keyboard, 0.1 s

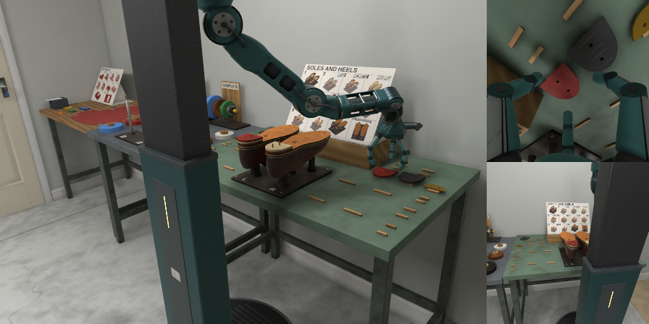R 485 492 1235, 0 100 0, -53 0 -85, 90, tips 0 -53 153, 46 27 152, -46 27 152. Base. Camera 553, -2 35 94, 100 6 0

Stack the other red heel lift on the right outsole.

> a4 f4 w2 e2
